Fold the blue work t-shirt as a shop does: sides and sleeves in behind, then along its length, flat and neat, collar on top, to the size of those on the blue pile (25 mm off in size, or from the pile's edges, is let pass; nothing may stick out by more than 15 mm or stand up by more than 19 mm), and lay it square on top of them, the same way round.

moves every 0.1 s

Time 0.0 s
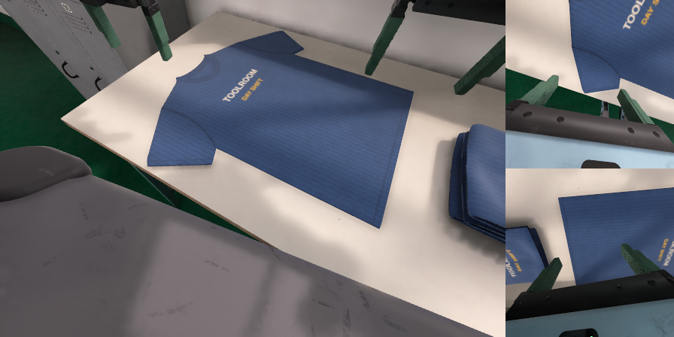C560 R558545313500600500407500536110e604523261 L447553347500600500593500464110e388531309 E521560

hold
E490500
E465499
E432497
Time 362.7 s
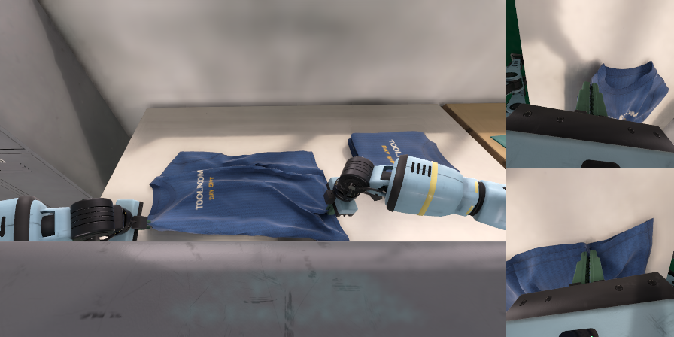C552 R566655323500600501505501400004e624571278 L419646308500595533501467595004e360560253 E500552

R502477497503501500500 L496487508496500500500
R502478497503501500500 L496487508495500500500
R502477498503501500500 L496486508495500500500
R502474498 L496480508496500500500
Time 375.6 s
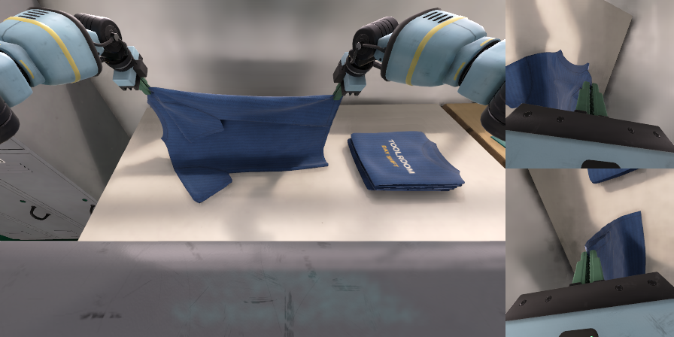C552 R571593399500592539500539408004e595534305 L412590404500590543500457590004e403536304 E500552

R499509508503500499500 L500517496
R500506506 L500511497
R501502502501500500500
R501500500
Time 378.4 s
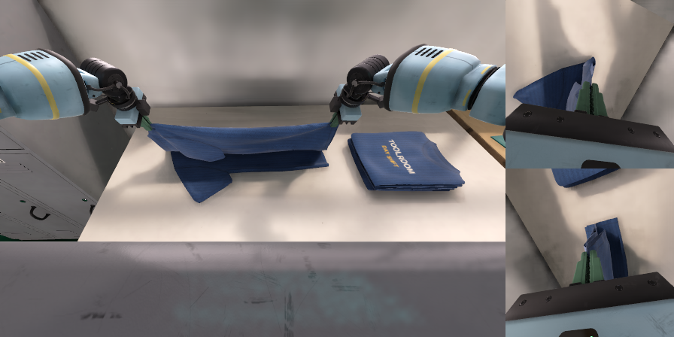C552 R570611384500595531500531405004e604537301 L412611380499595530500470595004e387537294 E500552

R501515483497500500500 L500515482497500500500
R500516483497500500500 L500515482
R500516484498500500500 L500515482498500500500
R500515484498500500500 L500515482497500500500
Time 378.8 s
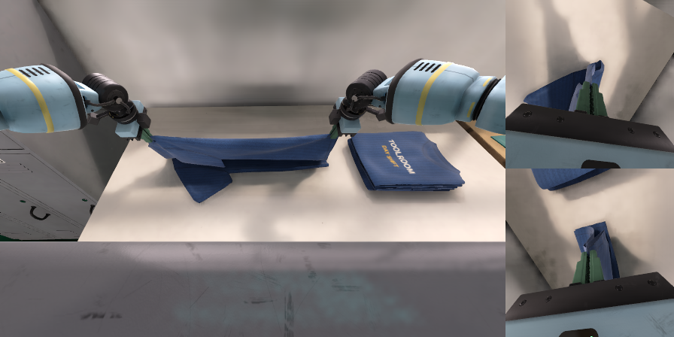C552 R570618376500596527500527404004e607539299 L412618373499596527500473596004e383539291 E500552

R500515483497500500500 L500515483
R500514484 L500514484498500500500
R500509491 L500509489
R500503497499500500500 L500503496
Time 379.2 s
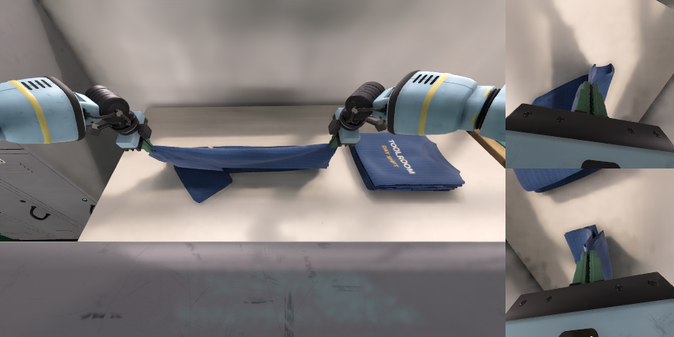C552 R570623371500597525500525403004e610541298 L412622367499597525500475597004e380540289 E500552

L499500500499500500500
hold
hold
hold
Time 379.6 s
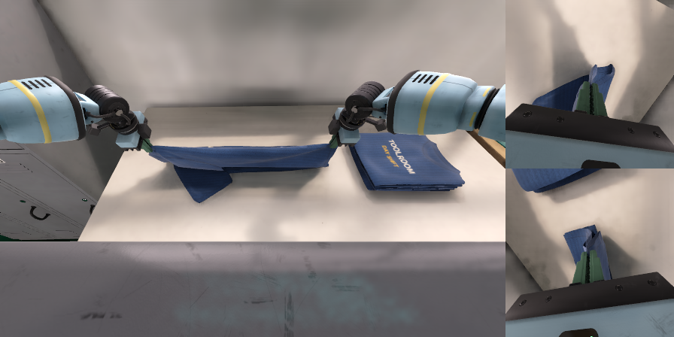C552 R570623371500597524500524403004e609541298 L412623367499597524500476597004e380540289 E500552

hold
hold
hold
hold
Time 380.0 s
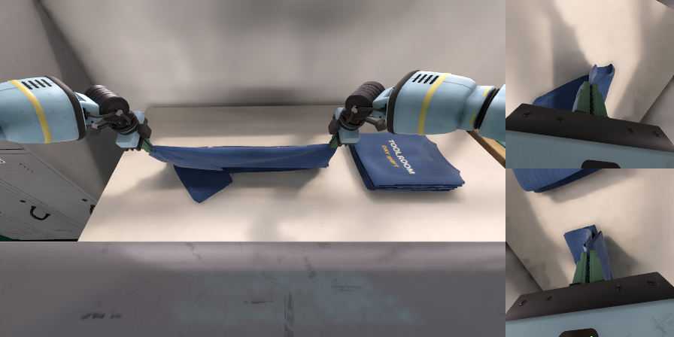C552 R570623371500597524500524403004e609541298 L412623367499597524500476597004e380540289 E500552

hold
hold
hold
hold
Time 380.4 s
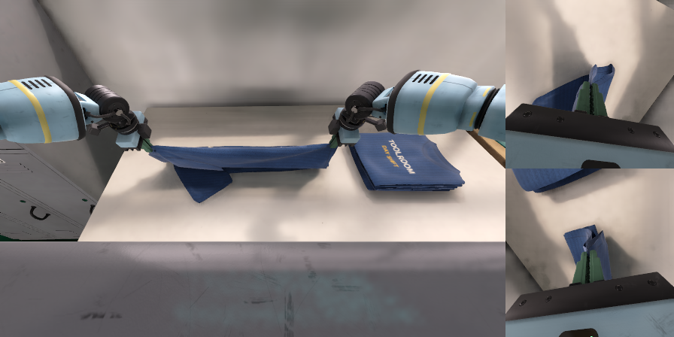C552 R570623371500597524500524403004e609541298 L412623367499597524500476597004e380540289 E500552

hold
hold
hold
hold
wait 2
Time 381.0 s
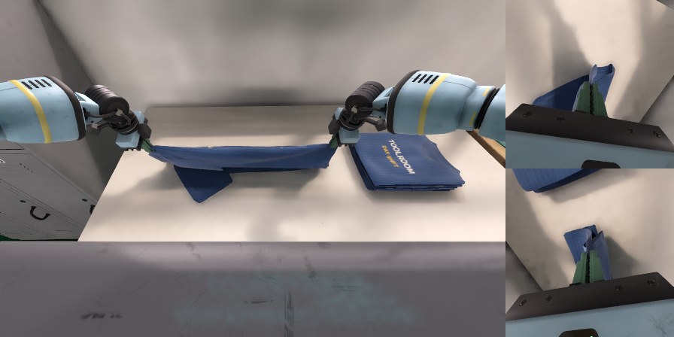C552 R570623371500597524500524403004e609541298 L412623367499597524500476597004e380540289 E500552

R500491499 L500491497500501499500
R500482498499500500500 L501483495499501499500
R500478497 L500478494e496487494
R500481497498500500500 L501481493e497488495
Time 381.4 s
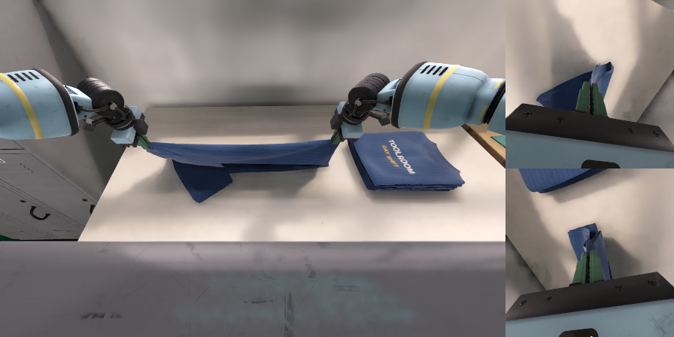C552 R570617371500597523500523403004e611538297 L412617366500597523500477597004e379537287 E500552

R500486497 L501485491499500500500e495491494
R500492495498500500500 L500492488498500500500
R500494494 L499494487498500500500
R500493495499500500500 L500493489
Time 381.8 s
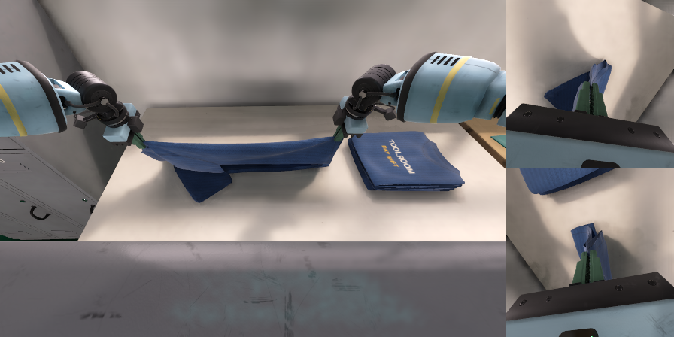C552 R570612369500598521500521402004e612536296 L412612361500598522500478598004e376534284 E500552

R500496497 L500496493
L500499497
R500500500
hold
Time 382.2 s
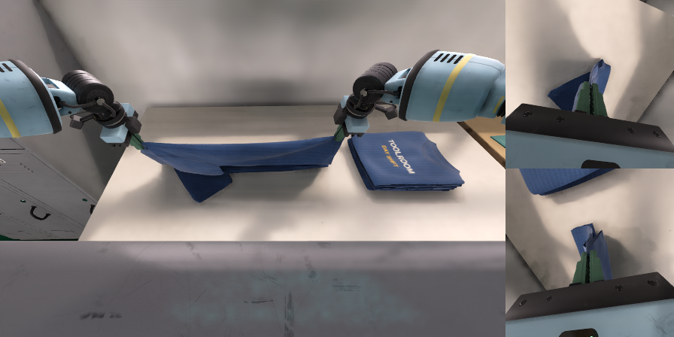C552 R570612368500598521500521402004e612535296 L412611359500598521500479598004e375534283 E500552

hold
hold
hold
hold
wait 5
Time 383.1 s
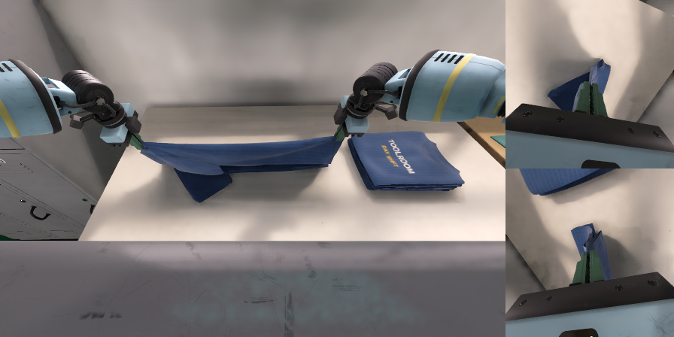C552 R570612368500598521500521402004e612535296 L412611359500598521500479598004e375534283 E500552

R500489514502500500500 L500489512
R501478528505500499500 L500479524502500500500
R501473534506500499500 L500474530503500500500
R501476532506500500500 L499477528503500500500
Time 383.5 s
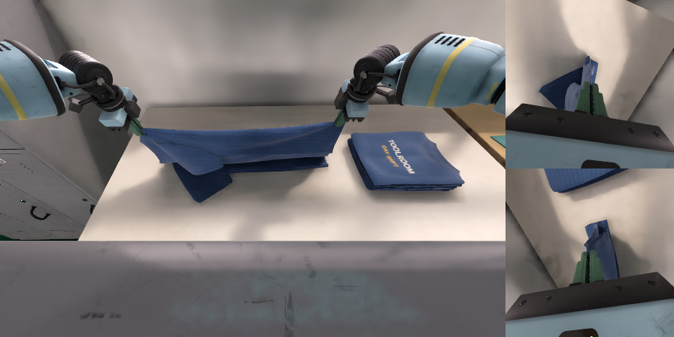C552 R570603379500596527500527404004e608533298 L412603369500597524500476597004e379532286 E500552

R500480529506500500500 L500481525503501500500
R500486526505500500500 L500486522503500500500
R500490525504500500500 L500490521503500500500
R500489526504501500500 L499490521503500500500
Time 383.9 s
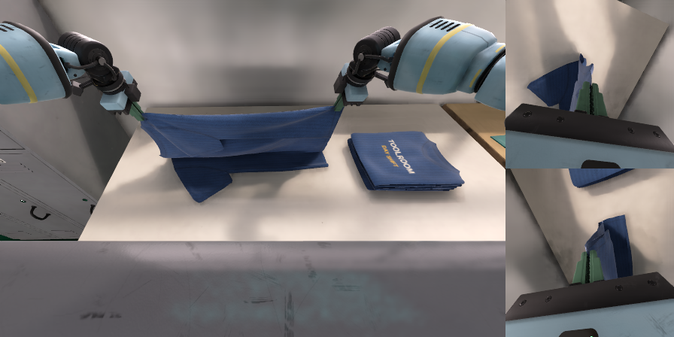C552 R570597391500594533500533406004e602533302 L412597379501596528501472596004e384531291 E500552

R500489525504501500500 L499489521
R500489523504500500500 L500489520502500500500
R501494514 L500494512
R501500504 L500500502
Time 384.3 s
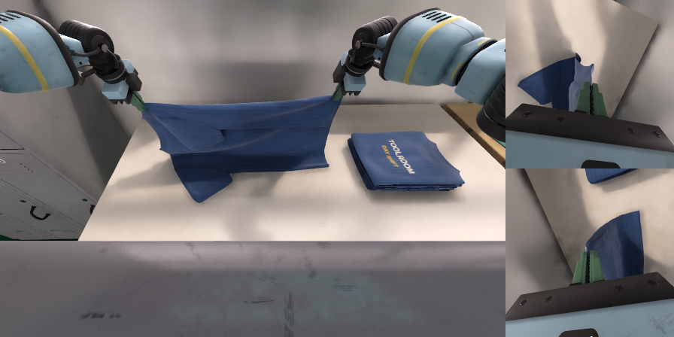C552 R570594398500593536500536407004e594534305 L412593385501595530500470595004e389531295 E500552

R500507493 L500508491500500501500
R500513484499500499500 L500516483499500501500e489499492
R501516480497500500500e514498494 L499521478498500500500
R500517480496500500500 L500521478498500499500
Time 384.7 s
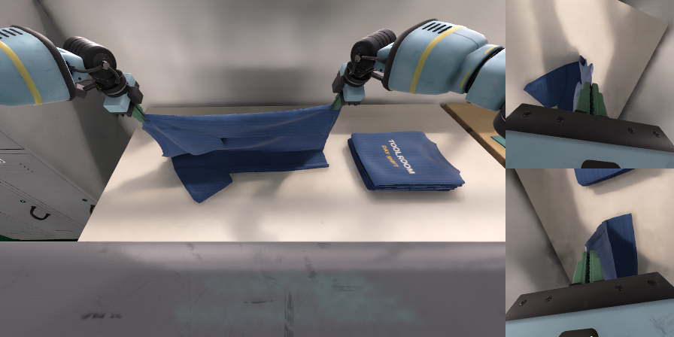C552 R571599392500594534500534406004e599535303 L412600378500596528500472596004e385532292 E500552

R500515481497500500500 L500519479498500500500
R500518481497500500500 L499522478497500500500
R501518481497500500500 L500520480
R500519480497500500500 L500518483499500500500
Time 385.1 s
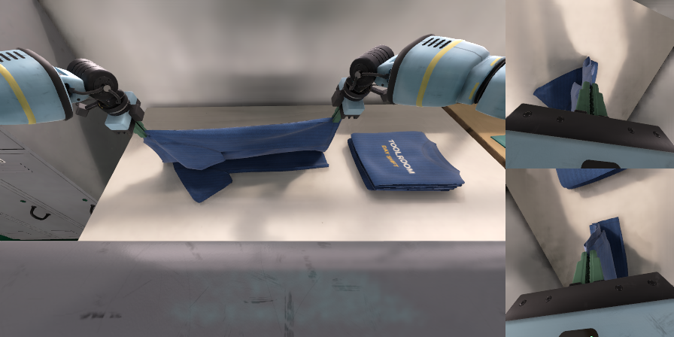C552 R570607384501595530500530405004e604535301 L412609369500597526500474597004e380534288 E500552

R500520479 L500518484
R500520479498500500500 L500519484499500500500
R500519480497500500500 L500518484
R500519480497500500500 L500518484499500500500
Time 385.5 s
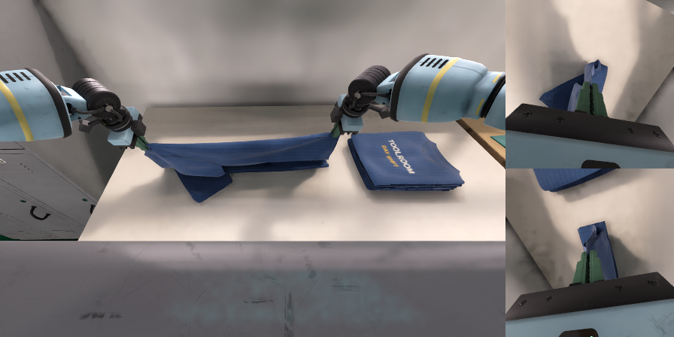C552 R570615375500596527500527404004e609537298 L412617362500597525500475597004e377537285 E500552

R500520480498500500500 L500518484
R500519481498500500500 L499517485
R500512488 L500511490
hold
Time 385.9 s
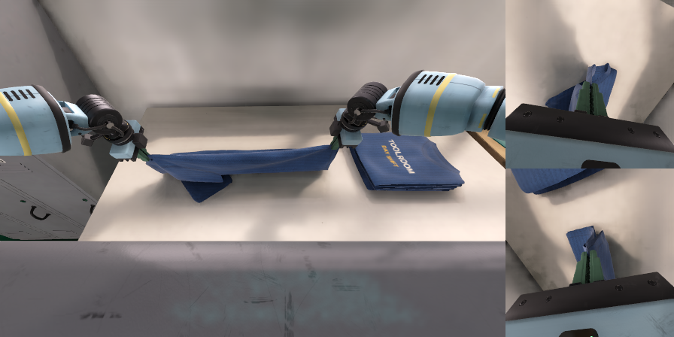C552 R570622368500597525500525403004e612540296 L412623357500597524500476597004e375539283 E500552

hold
hold
hold
hold
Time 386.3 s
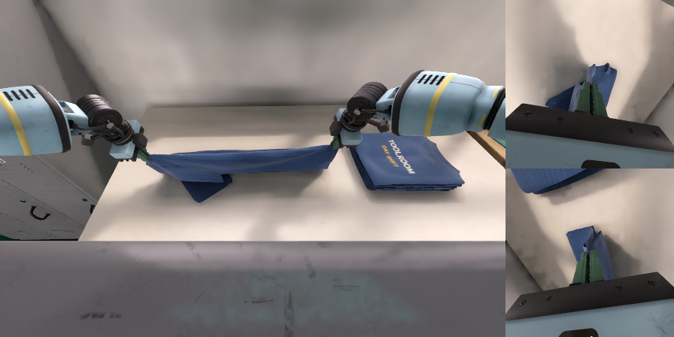C552 R570622368500597525500525403004e612540296 L412623357500597524500476597004e375539283 E500552

hold
hold
hold
hold
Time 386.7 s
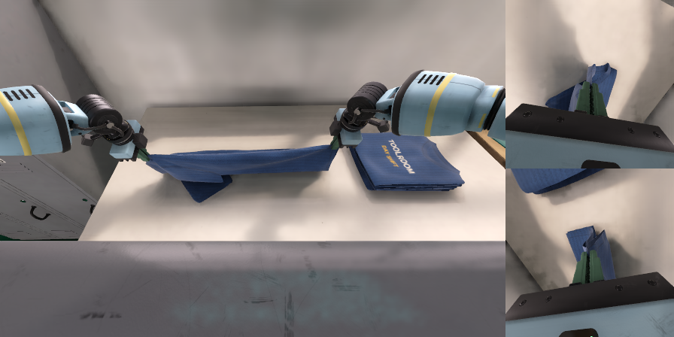C552 R570622368500597525500525403004e612540296 L412623357500597524500476597004e375539283 E500552

hold
hold
hold
hold
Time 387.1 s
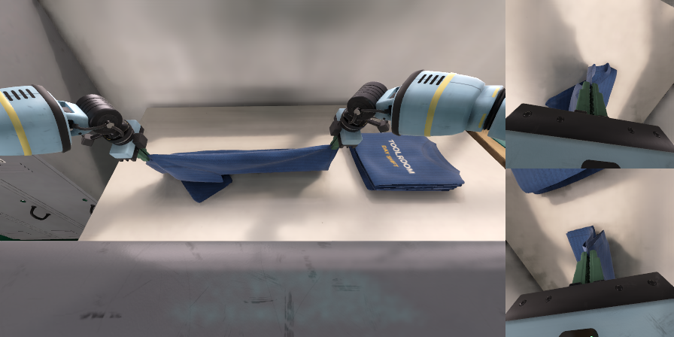C552 R570622368500597525500525403004e612540296 L412623357500597524500476597004e375539283 E500552

hold
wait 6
R500506492 L499505494
R500513485501501501500 L499511488501500500500
R501516482 L499514485503500500500
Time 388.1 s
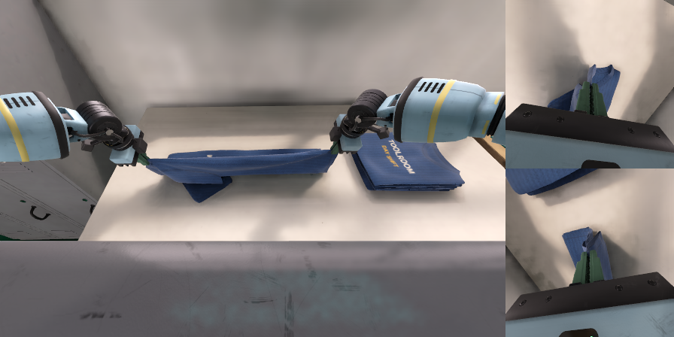C552 R570625364500597526499526403004e613540295 L412626354500597525500475597004e373540282 E500552

R500515482502500500500 L500513485503500500500
R500515482502500500500e508501494 L500514485502500500500e494502493
R500515483502500500500 L500514486502500500500
R500514483502500500500 L500513486503500500500
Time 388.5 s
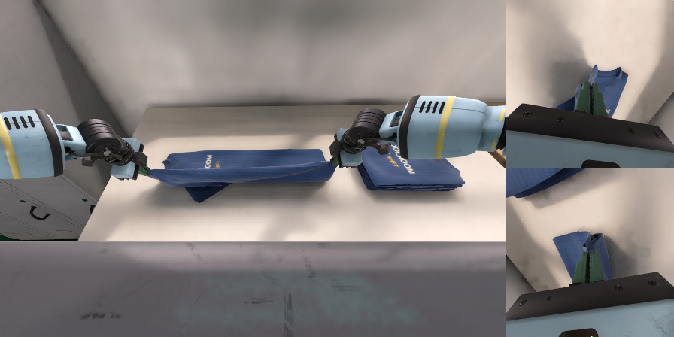C552 R570631357500596529499529404004e617542292 L412632348500596529500471596004e371541278 E500552

R500515482503500500500e510511491 L499514485503500500500
R500515482503500500500e511516489 L499514485503500500500e492514488
R500515483503500500500e510515490 L499514485503500500500
R500515483503500500500e509515490 L500514485503500500500
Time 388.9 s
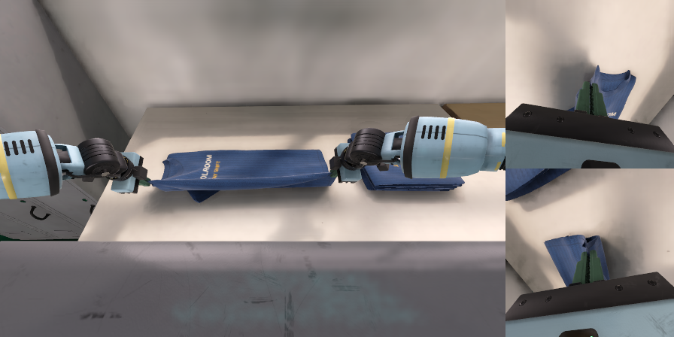C552 R570638349500594533499533406004e621547288 L412638341501594533500467594004e367546273 E500552

R500516483503500500500e510518488 L500514486503500501500
R500515483503500500500e510520487 L500514486503500501500
R500515483503500500500e509519487 L500515485503500500500
R501513484503500500500e507515488 L499513487503500500500
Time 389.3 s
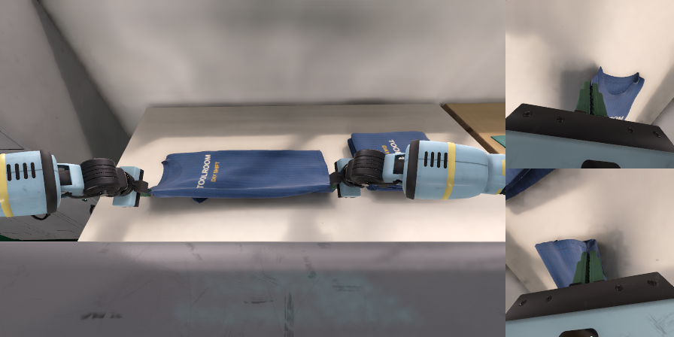C552 R570644341500593537500537407004e625555283 L412644335500593537500463593004e366549270 E500552

R500511485503500500500e507513488 L499511488503500500500
R500511485503500500500e507515487 L499510488503500500500
R500512485503500500500e506518486 L500510488503500500500
R500510486504500500500e506517485 L500509489503500500500
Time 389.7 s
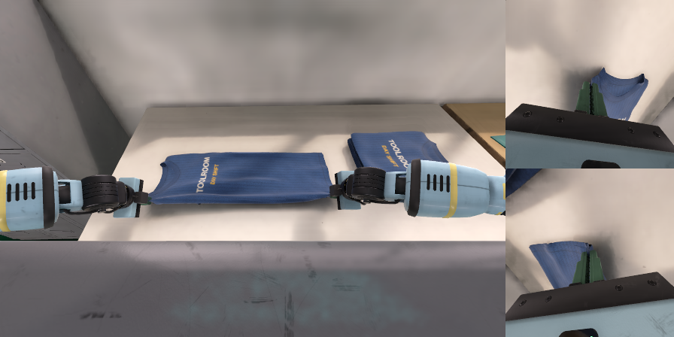C552 R570649336500592540500540408004e628562278 L412648330500591540500460591004e364552267 E500552

R501510486503500500500e506516485 L500510489503500500500
R500511485503500500500e505516486 L500511488503500500500
R500510486503500500500e504515486 L499510489503500500500
R500506491 L499506493
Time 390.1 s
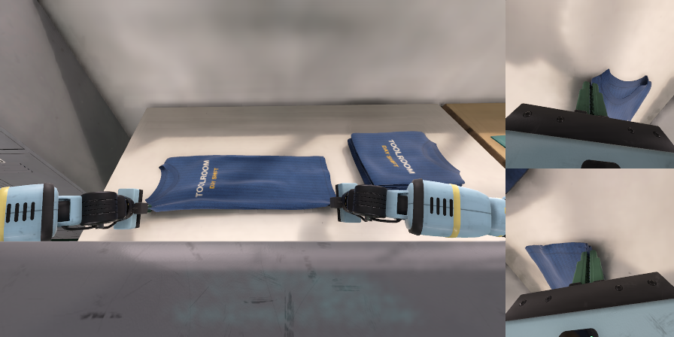C552 R570653329500590544499544410004e630568271 L412653325500590544500456590004e363555264 E500552

L500502498501500500500
L500500500
L500500500
hold
R500500500
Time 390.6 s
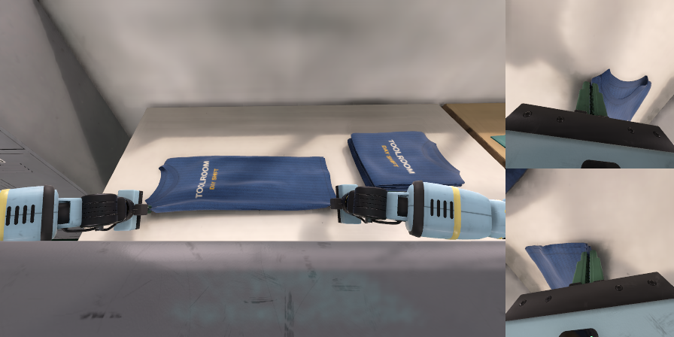C552 R570653329500590545499545410004e630569271 L412653325500589545500455589004e363555264 E500552

hold
R500500499
R500500495501500499500 L500500496
R501501491e503505492 L500500493501500501500e497504492
R501501489e504507490 L499500491e496505490
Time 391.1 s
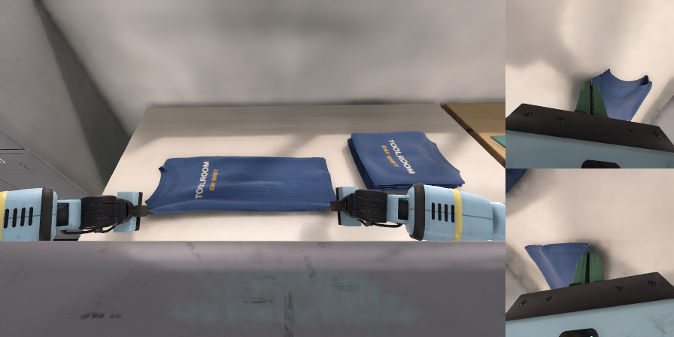C552 R570654327500589545500545411004e631570269 L412653323500589545500455589004e362556262 E500552

R501501489e504505490 L499500491e496503491
R501501489e503504491 L500500491
R501500491e503503491 L499500492
R501501493 L499501494
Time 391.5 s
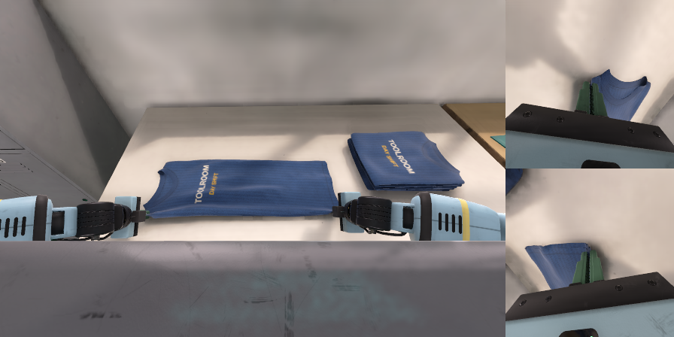C552 R571654323500589545500545411004e632572265 L412653320500589546500454589004e361557259 E500552

L500500498
hold
hold
hold
